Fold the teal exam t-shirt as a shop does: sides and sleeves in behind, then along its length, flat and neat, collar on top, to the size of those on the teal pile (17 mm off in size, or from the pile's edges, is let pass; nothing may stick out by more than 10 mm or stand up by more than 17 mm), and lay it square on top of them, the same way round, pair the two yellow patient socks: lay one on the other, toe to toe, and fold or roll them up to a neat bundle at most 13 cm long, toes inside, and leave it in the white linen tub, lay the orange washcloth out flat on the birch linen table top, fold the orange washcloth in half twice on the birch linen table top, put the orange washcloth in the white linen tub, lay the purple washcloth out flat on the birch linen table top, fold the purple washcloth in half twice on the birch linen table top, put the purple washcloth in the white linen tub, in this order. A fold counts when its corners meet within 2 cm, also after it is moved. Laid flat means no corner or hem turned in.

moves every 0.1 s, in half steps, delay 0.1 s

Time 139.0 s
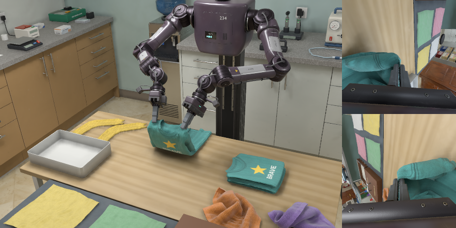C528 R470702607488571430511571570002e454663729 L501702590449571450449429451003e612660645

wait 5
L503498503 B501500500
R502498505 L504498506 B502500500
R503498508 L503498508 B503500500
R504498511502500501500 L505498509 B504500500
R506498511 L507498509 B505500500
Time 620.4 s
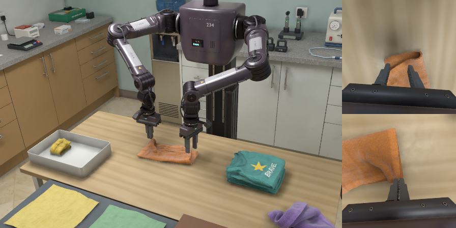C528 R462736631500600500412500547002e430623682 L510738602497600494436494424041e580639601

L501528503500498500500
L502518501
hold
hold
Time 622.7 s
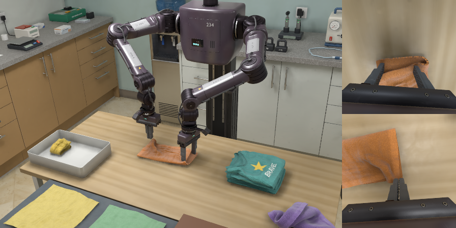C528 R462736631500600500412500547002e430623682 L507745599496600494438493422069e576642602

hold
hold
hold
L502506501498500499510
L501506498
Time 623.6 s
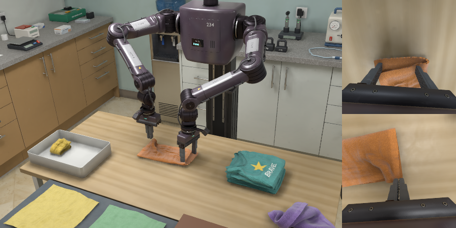C528 R462736631500600500412500547002e430623682 L506745598497600494438494422079e575642603

hold
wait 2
L504490502
L504476502
L505464504
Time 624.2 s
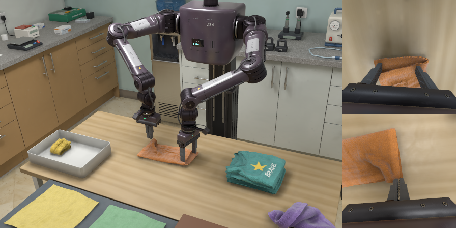C528 R462736631500600500412500547002e430623682 L507743598497600494438493422079e576642602

L510460511501500498500
R501498503 L518466523503500497500
L525476533505500498500
L528490532506500496500
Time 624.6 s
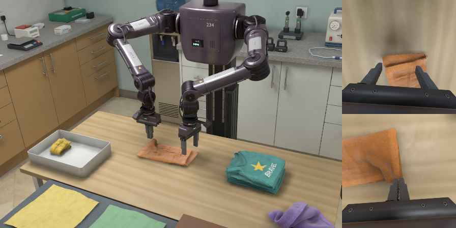C528 R462736631500600500412500547002e430623682 L509736602498600496438495422079e578639601

L523502527506500496500
L514506517
L506502507
hold
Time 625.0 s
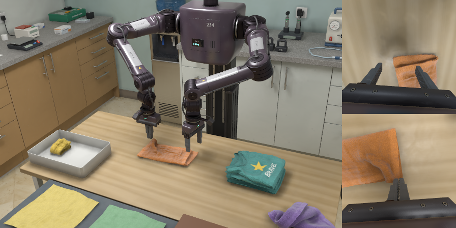C528 R462736631500600500412500547002e430623682 L513736606500600499438499421079e581639601

hold
R500500500 L494498504500500500495
R498500499 L488500508
R497502501 L484502511
R497502501 L484502511
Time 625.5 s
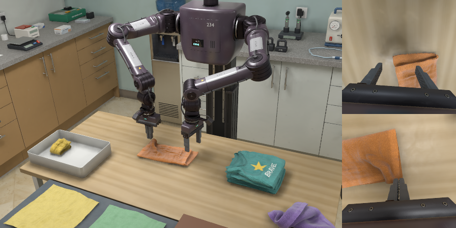C528 R461736631500600500412500547002e430623682 L512736607500600499438499421079e580639601

R496504498 L484504511502500501495
R498506499 L485506509
R500508500501500503500 L490506509500500500495
R499510502 L493508506
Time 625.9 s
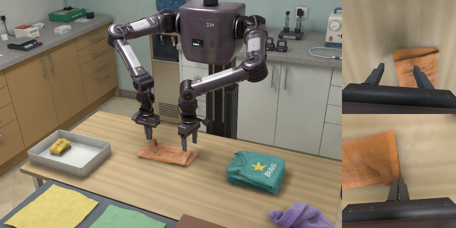C528 R460738630500600500412500547002e430623682 L508737609500600500438500421069e576641602

R501512503 L497514503500500500495e483502504
R501514503 L499516502
R499514502 L501516503500500500495
R502514501 L501518503
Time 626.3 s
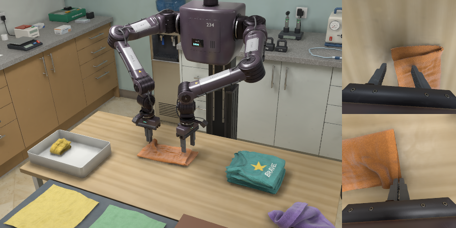C528 R460741630499600500412499547002e431625681 L507740609500600500438500421059e574641603

R504514502 L503516503500500500495
R502512501e502516501 L504510502
R500508500e501520503 L502506501500500500495
R501506503e501518503 L502506501
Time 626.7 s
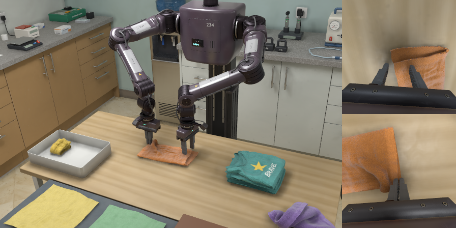C528 R460744630499600500412499547002e431628680 L507744610500600500438500421049e573643603

R501504503 L501504503500500500495
hold
L504500502500500500495
hold
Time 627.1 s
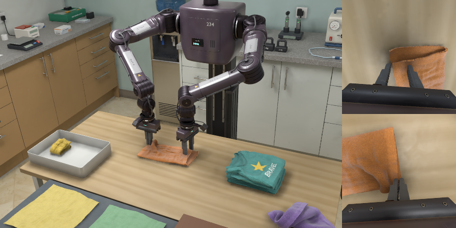C528 R460744630499600500412499547002e431630681 L507744609500600500438500421039e573643603

L504500502500500500495
hold
R501502503500500500500 L502500501501500498495
L504500502
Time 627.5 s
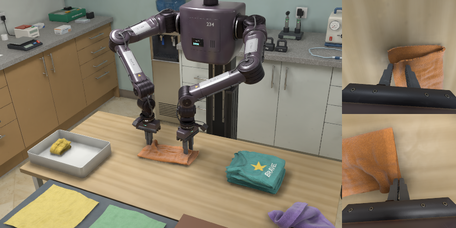C528 R460744630499600500412499547002e431630681 L507744609500600500438500421029e573643603

L509500500500500500495
L512502497
L515502496500500500495
L516500494
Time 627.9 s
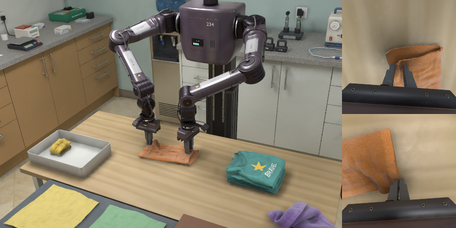C528 R460744630499600500412499547002e431630681 L508744609500600500438500421019e574643603

L516500494500500500495
L516500494
L515500496501500498497
L515500496
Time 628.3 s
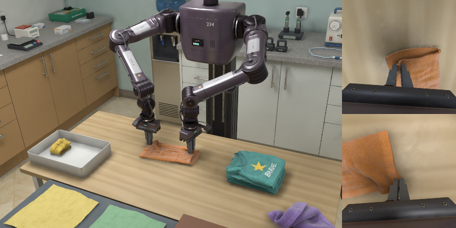C528 R460745630499600500412499547002e431630681 L510744608499600500438500422009e577643603

L516502494
L516502494
L516502494
L516502494
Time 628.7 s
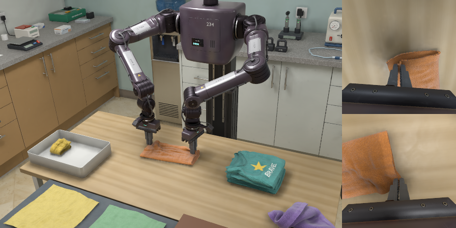C528 R460744630499600500412500547002e431630681 L513744607500600501438500422006e579642602

hold
hold
hold
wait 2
L502498501500500500500
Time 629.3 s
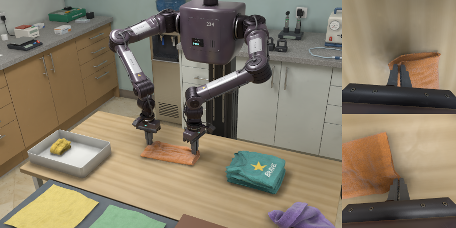C528 R460744630499600500412500547002e431630681 L514744606500600501438500422006e581642602

hold
hold
hold
L502498501
hold
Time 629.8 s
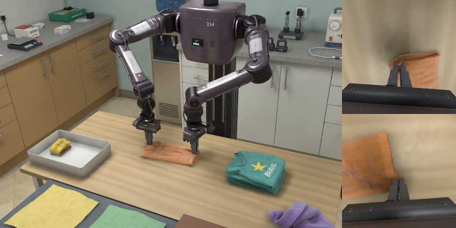C528 R460744630499600500412499547002e431630681 L514744606500600501438500422006e581642602

L502500501
hold
L501500503500500500527
hold
L502500501
hold
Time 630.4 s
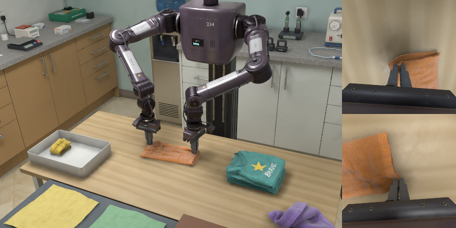C528 R460744630499600500412499547002e431630681 L514744606500600501438500422006e581642602

hold
hold
hold
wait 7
R501486503 L502488501498498499500
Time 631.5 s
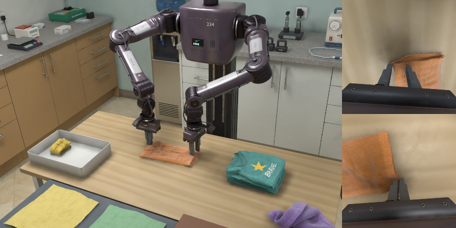C528 R460744630499600500412499547002e431630681 L514744606500600501438500422032e581642602

R500470504 L504476500
R502462510 L506466496
R504462515 L508464497
R508468526 L514466493
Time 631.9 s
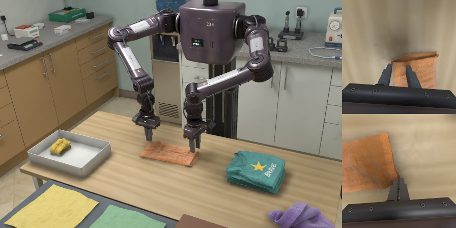C528 R460738631499600500412499547002e430627683 L515739605500600500439500421032e582640601

R509476530 L517472490
R506486520
L504496500
hold
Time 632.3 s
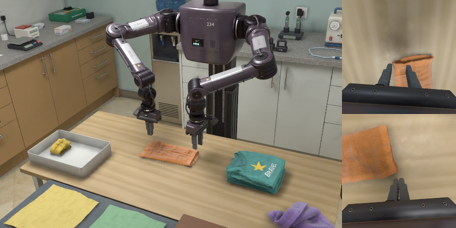C528 R462734636499600500412499547002e427624686 L517734604500600500438500421032e585637600

L500498500
hold
hold
R502498501500504500540
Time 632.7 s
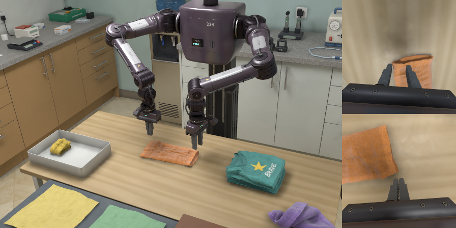C528 R462734635499600500412499547002e427624686 L517734604500600500439500421032e585637600

R503498497500510500540
R502496495500512500540
R502496495500514500540
R504496495500516500540
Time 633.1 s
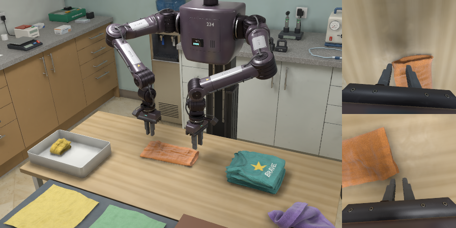C528 R462734634499600500416499554023e427624686 L517734604500600500439500421032e585637600

R505496493500516500539
R504496491500516500500
R503498493500518500500
R503498493500520500500
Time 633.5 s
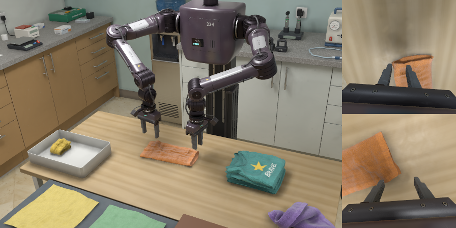C528 R463733632500600501423499564069e428625685 L517734604500600500439500421032e585637600

R504498491498520499500
R505496489498520499500
R502498490500522500500
R504498491500522500500
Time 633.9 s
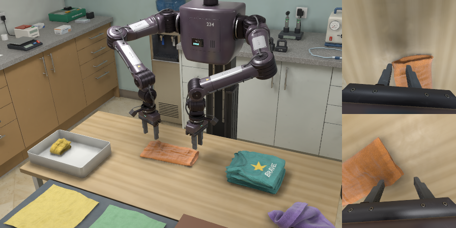C528 R463733630500600500434500575069e428626684 L517734604500600500439500421032e585637600

R505498489500522500500
R503498488500524500500
R505498489500524500500
R506498487500526500500e510500487
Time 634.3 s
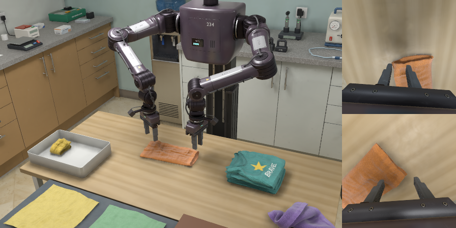C528 R464733627500600500449500586069e430628683 L517734604500600500439500421032e585637600

R506500487500530500500
R505500485499532502500
R505502483499534502500
R505504483500534500500
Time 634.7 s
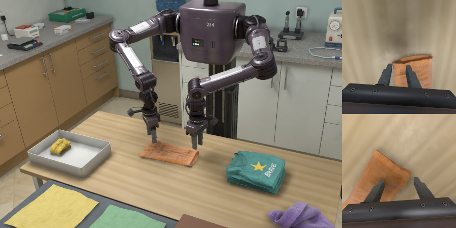C528 R464733623500600500470500595069e431629681 L517734604500600500439500421032e585637600

R505504483500534500500
R505504483500534500500
R505506483500534500500
R505506485500534500500
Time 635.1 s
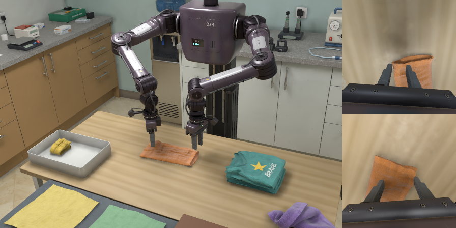C528 R466735619500600500496500600069e434632678 L517734604500600500439500421032e585637600

R504508486500534500500
R503508488498534499500
R502508490497534501500
R502508495500532500500
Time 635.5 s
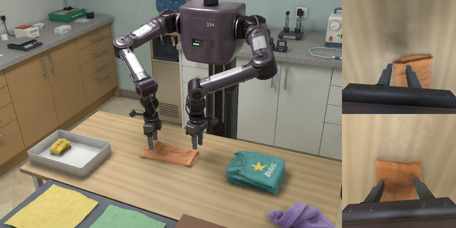C528 R466737616500600500523500597069e436636676 L517734604500600500439500421032e585637600

R503506497500530500500
R502508501500518500500
R501510503
R499510502
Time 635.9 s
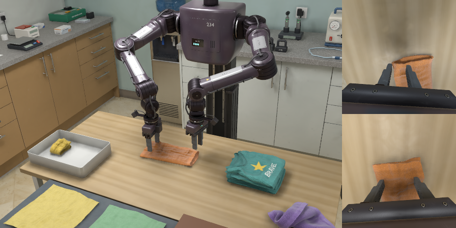C528 R466739615500600500540500592069e438638676 L517734604500600500439500421032e585637600

R501512503
R501512503
R501510503
R501508503
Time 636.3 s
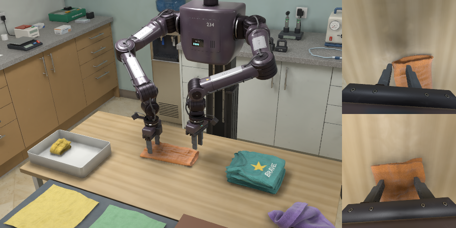C528 R466742615500600500539500592069e438640676 L517734604500600500439500421032e585637600

R501508503
R501506503
R501506503
R501504503
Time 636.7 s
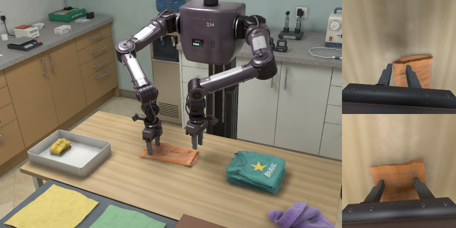C528 R466744615500600500539500592069e439641675 L517734604500600500439500421032e585637600

R501504503
R499504502
R499504502
R501504503
hold
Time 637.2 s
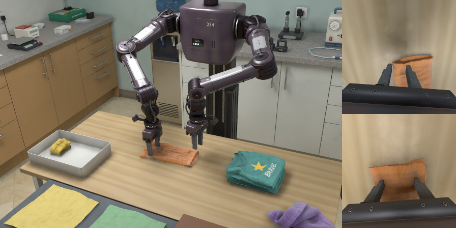C528 R466744615500600500539500592069e439641675 L517734604500600500439500421032e585637600

hold
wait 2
R490504509
R480504515
R474504519e489494510
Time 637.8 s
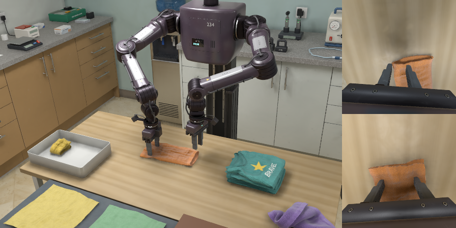C528 R465744615501600500539500592069e439641676 L517734604500600500439500421032e585637600

R473504521
R473504521
R473504521
R473504521
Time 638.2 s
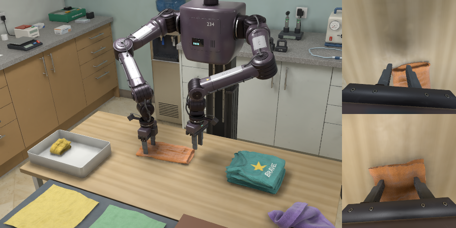C528 R460744619501600500539500592069e435640679 L517734604500600500439500421032e585637600

R473504521
R474504519
R474504519
R483504514
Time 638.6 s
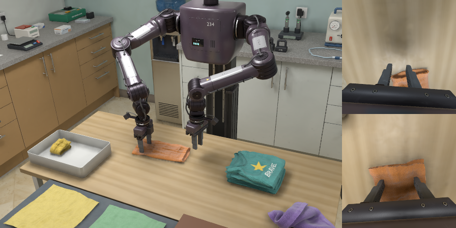C528 R455744622501600500539500592069e432639683 L517734604500600500439500421032e585637600

hold
hold
hold
B497495500
B493486500
